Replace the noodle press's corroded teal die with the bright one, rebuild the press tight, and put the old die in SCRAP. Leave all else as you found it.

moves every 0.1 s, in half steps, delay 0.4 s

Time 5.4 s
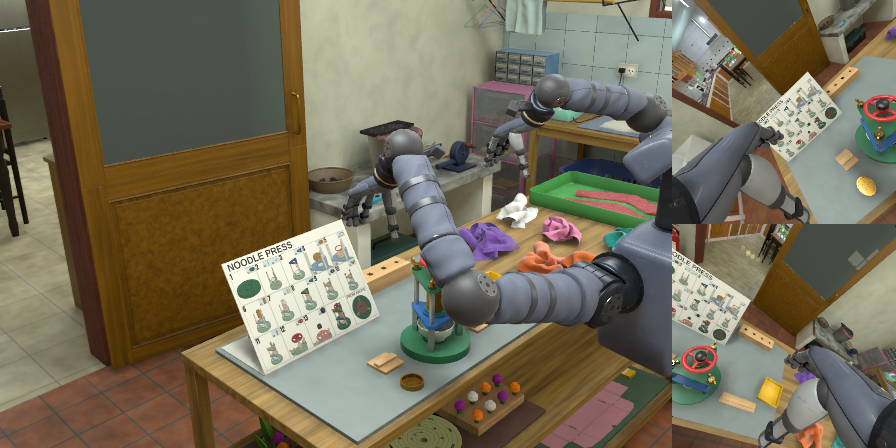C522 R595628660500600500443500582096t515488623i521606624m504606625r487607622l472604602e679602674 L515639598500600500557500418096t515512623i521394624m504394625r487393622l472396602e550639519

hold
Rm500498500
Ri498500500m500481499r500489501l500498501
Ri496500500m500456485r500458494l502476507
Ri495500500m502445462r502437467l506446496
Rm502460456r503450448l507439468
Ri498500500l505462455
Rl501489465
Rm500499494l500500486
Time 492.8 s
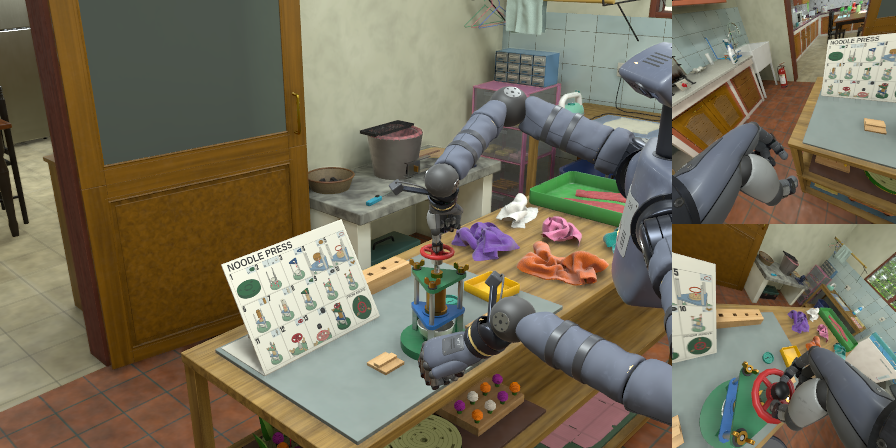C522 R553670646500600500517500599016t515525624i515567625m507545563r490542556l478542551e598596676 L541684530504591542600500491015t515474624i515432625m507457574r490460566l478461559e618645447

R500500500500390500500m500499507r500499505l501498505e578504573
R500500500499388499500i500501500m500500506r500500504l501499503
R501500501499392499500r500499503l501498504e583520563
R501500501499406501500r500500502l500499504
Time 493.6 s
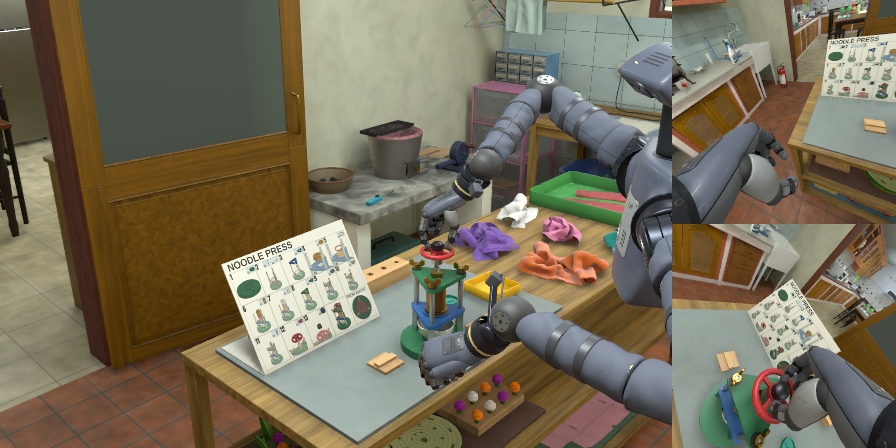C522 R554670646501600501401501511017t515524624i515570625m507544573r490539562l479539556e625595701 L541684530504591542600500491015t515474624i515432625m507457574r490460566l478461559e618645447

R497500503500440500500r500501501e504558520
R500502503500438500500e496574517
R501502501500430500500e492576512
R501500501500424500500
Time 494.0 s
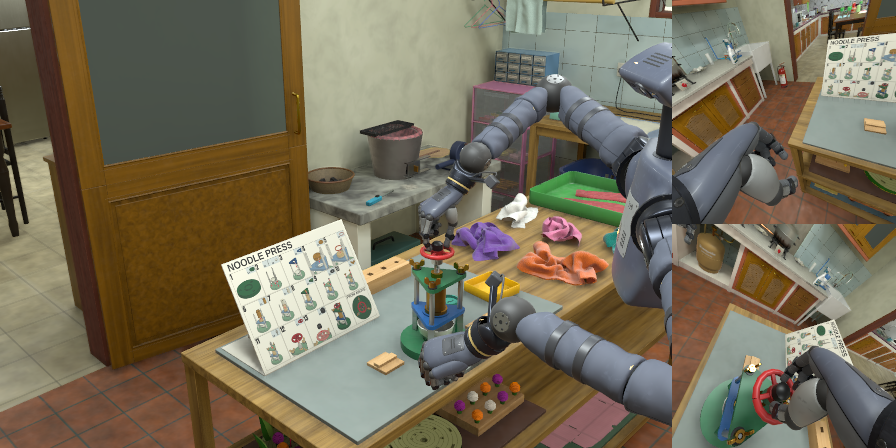C522 R554670646500600501410501457018t515523625i515570625m507543574r490539565l479539560e633595705 L541684530504591542600500491015t515474624i515432625m507457574r490460566l478461559e618645447

R500500500500418500500
R499500499500406500500
R500500500500396500500
R500500500500390500500e417514448
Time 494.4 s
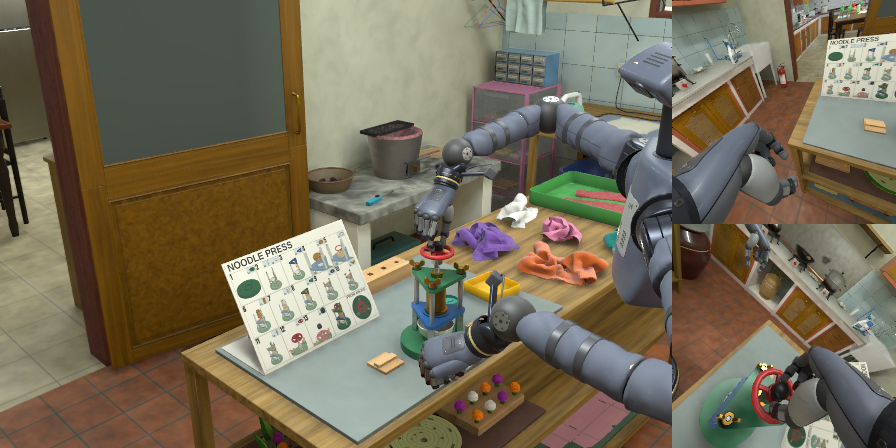C522 R554670646500600501441501419018t515523625i515570625m507543574r490540566l479539560e633610709 L541684531504591542600500491015t515474624i515432625m507457574r490460566l478461559e618645447

R499502499501388499500
R500502497501388499500e421498431
R501500499503388500500
R500498500503388500500e439488431
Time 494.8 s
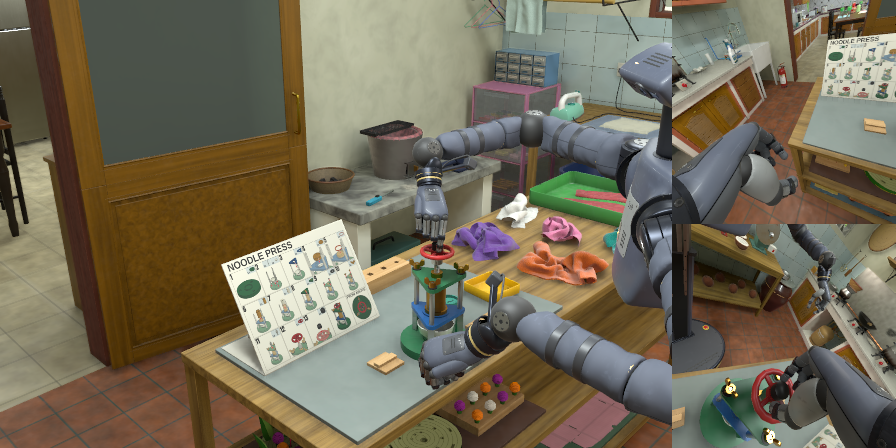C522 R554670647500600500510500401018t515523625i515570625m507543574r490540566l479539560e621617704 L541684530504591542600500491015t515474624i515432625m507457574r490460566l478461559e618645447

R499500501503406500500e453470440
R500498503503450500500
hold
R501502504503498500500
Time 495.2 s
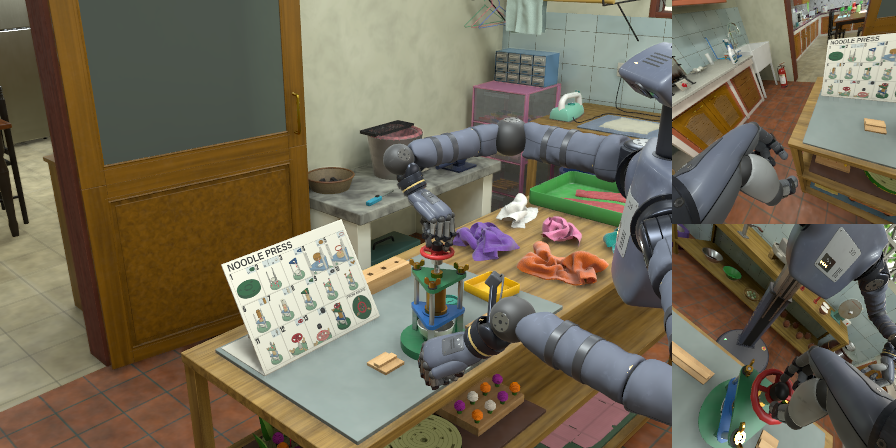C522 R554670646500600499582500443018t515523625i515570625m507543574r490540566l479539560e604618690 L541684530504591542600500491015t515474624i515432625m507457574r490460566l478461559e618645447

R500502503
Rt500506500i500496500
hold
Rt500506500i500496500
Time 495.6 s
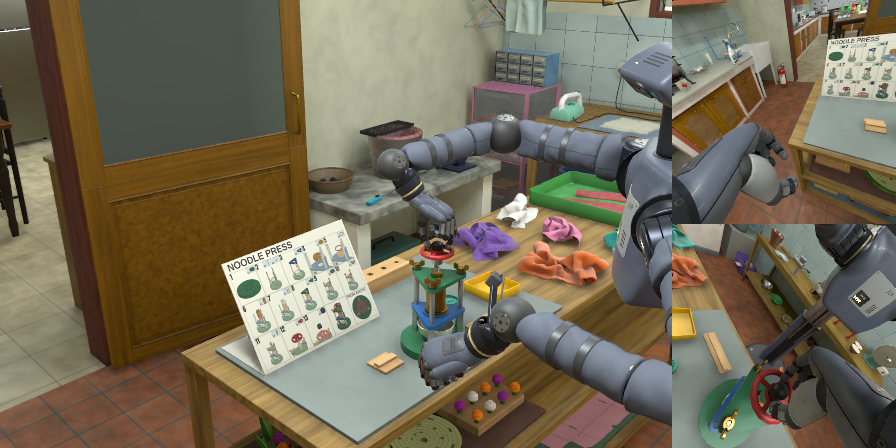C522 R554670646500600500596500472018t515523625i515570625m507543574r490540566l479539560e598614682 L541684530504591542600500491015t515474624i515432625m507457574r490460566l478461559e618645447

Rt500506500i500495500
Rt500500499i500498500
Rt500505498i500496499l500500499
Rt501510497i501491497m500500497r500500498l501501498
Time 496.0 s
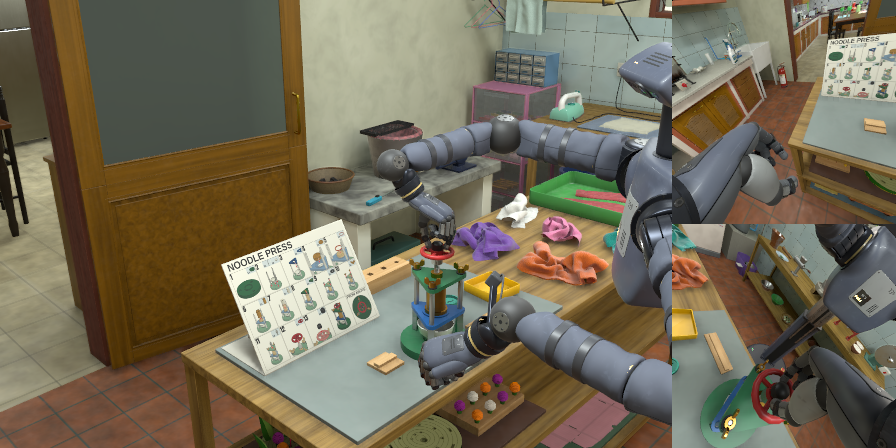C522 R553670646500600501596500472012t515528625i515567625m507543574r490540566l479539560e598614682 L541684530504591542600500491015t515474624i515432625m507457574r490460566l478461559e618645447

Rt501515496i501488496r500500497l501500497
R500500500500518500500m500500497l501501497
R501500501500560500500i502489497m500500497r500500497e526502533
R501502501499596501500m500500497r500500497l500500498
R501502501500608503500m500500497l500500498e563500567
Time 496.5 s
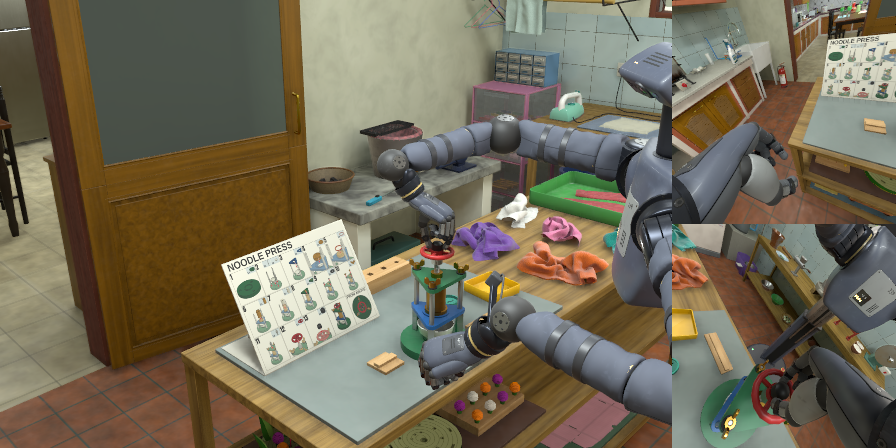C522 R553670646500600501596500472011t515529624i515565625m507543574r490540565l479539559e598614682 L541684530504591542600500491015t515474624i515432625m507457574r490460566l478461559e618645447

R501500501499610501500m500500497r500500497l500500498
R501500501499612501500e581494567
R501502501499612501500i501488497m500500497r500501497l500501498
R501502501500608503500e582482550
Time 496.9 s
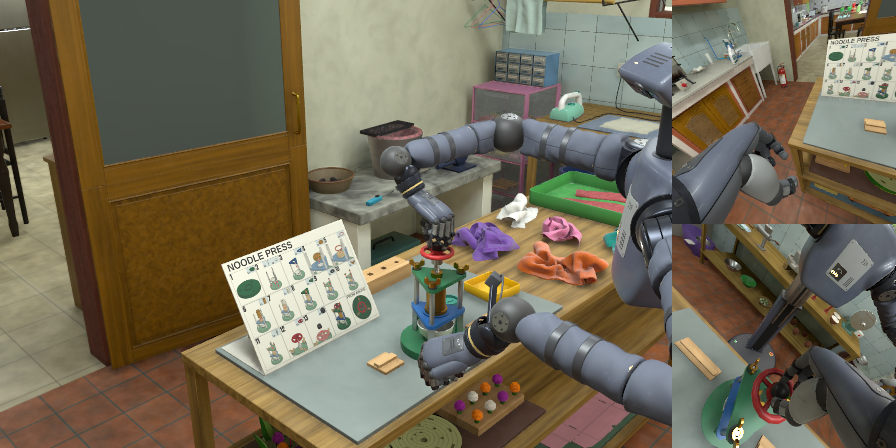C522 R553671646500600501577501436009t515530624i515565625m507544569r490540561l479540556e603615688 L541684530504591542600500491015t515474624i515432625m507457574r490460566l478461559e618645447

R500500500500602503500m500500497l500501498
R500500500499588501500t502512497m500501498r499501499
R500500500499576501500e538456509
R500500500500572500500
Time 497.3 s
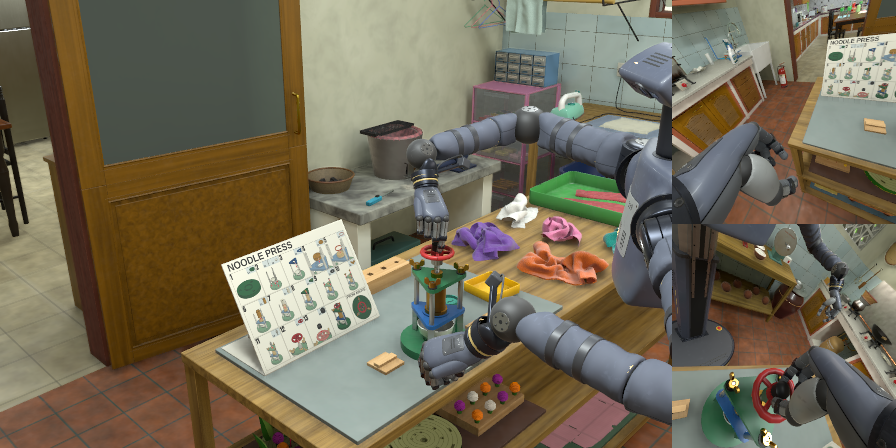C522 R554671646500600501503501400009t515530624i515565625m507544566r491540558l479540553e620614703 L541684530504591542600500491015t515474624i515432625m507457574r490460566l478461559e618645447

R500500500500568500500r500501499l500501499
R500500500500564500500
R500502500500562500500e500498500
R500502500500566500500e491536505
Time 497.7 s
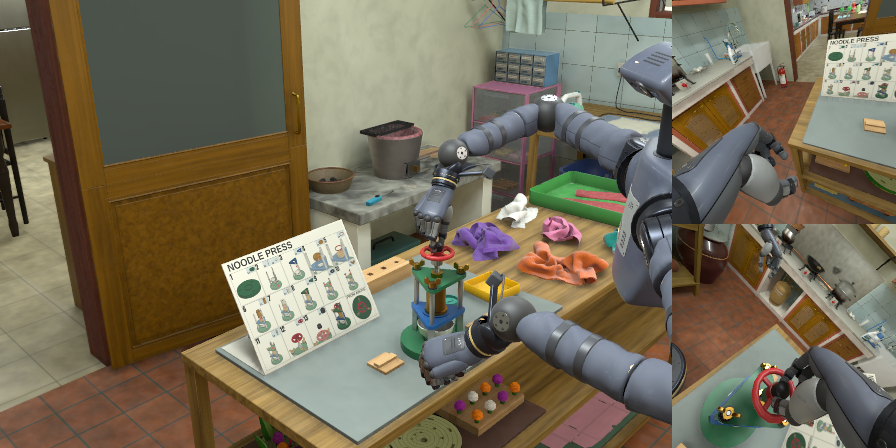C522 R554671647500600501439500421010t516530624i515565625m507544563r490541557l478541551e632607708 L541684530504591542600500491015t515474624i515432625m507457574r490460566l478461559e618645447

R500500500500576500500
R499502501501582501500
R499502501501594501500
R500502500500606500500t499512496r500501500
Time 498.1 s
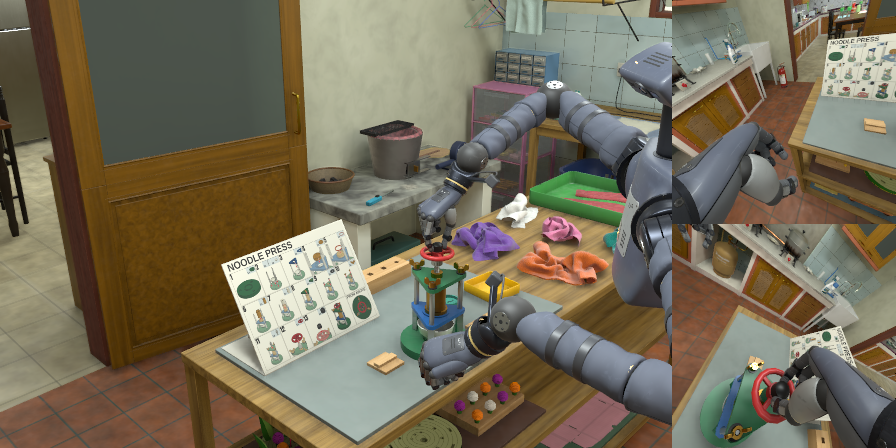C522 R554671646500600501409500459010t516530624i515565625m507545563r490542556l478542551e634601707 L541684530504591542600500491015t515474624i515432625m507457574r490460566l478461559e618645447

R497502500500610500500e412490439
R499502501500612500500
R499502501500612500500e419498427
R500502500500612500500e431492428
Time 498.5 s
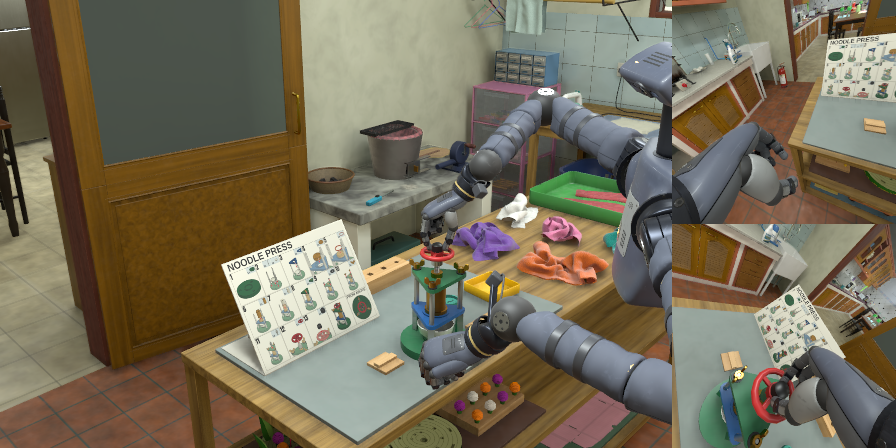C522 R554671646500600501402500521010t517530624i515565625m507545563r490542556l478542551e626604704 L541684530504591542600500491015t515474624i515432625m507457574r490460566l478461559e618645447

R501502501501612499500e442472423
R501502501500608497500e457452421
R501500501500574500500e476462446
R501498501500530500500
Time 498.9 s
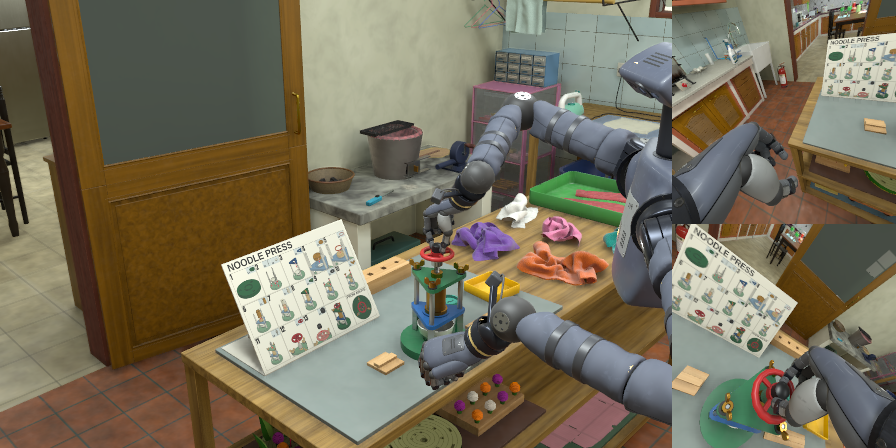C522 R553672646499600500451500587010t515529624i515564625m507545563r490543556l478542551e607603690 L541684530504591542600500491015t515474624i515432625m507457574r490460566l478461559e618645447

hold
hold
Rt501511497i502490497
Rt501505499i501496499
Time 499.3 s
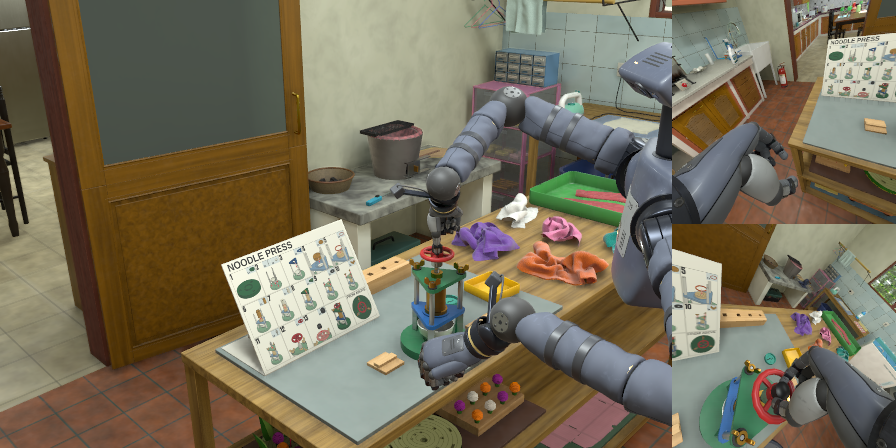C522 R553672646500600501522499598010t515530624i515565625m507545563r490543556l478542551e598595675 L541684530504591542600500491015t515474624i515432625m507457574r490460566l478461559e618645447

R501500501t500499500i500501500
Rt500498500i500502500
Rt500497500i500503500
Rt500497500i500504500
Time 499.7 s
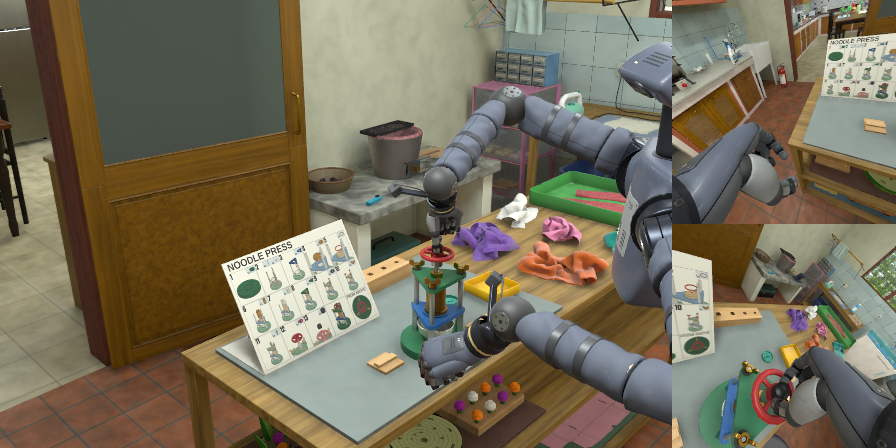C522 R554672646500600501524499597010t515529624i515564625m507545563r490543556l478542551e598595675 L541684530504591542600500491015t515474624i515432625m507457574r490460566l478461559e618645447

hold
Rm500499502r500499502l500499501
R500500500500496500500t500499500m500499506r500497503l500498504
R500500500500462500500m500498507r500498506l501498506
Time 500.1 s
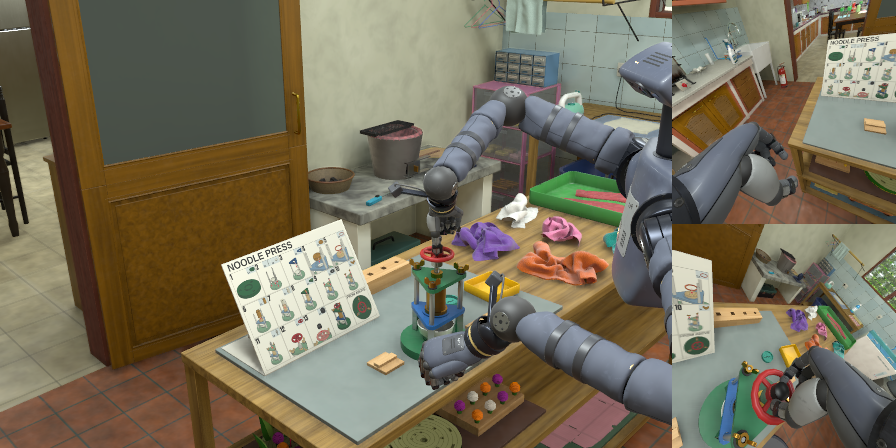C522 R554672646500600501524499597014t515526624i515567625m507545563r490543556l478542551e598595675 L541684530504591542600500491015t515474624i515432625m507457574r490460566l478461559e618645447

R499500501499418501500m499500506r500500504l500500504e531478532
R501498501499394501500m499500505r500500503l500500502
R504498502500390500500m500500502r500500502l500500502
R503500500500390500500m500500502r500500502e566492565
